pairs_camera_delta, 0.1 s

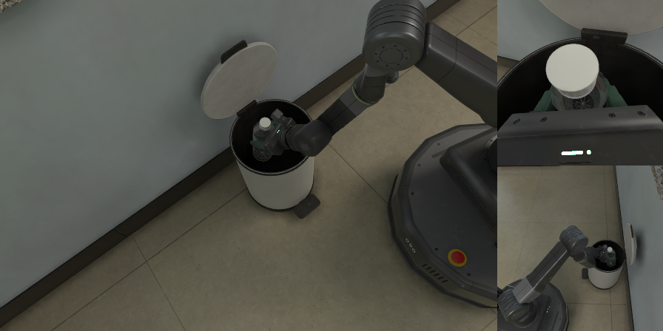R 39 -100 1132, -59 -13 80, 54 -79 27, 68. Camera 1332, -14 -41 -90

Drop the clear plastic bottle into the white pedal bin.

rotation rx=+0.0 ry=-0.1 rz=+0.0 grip=+36
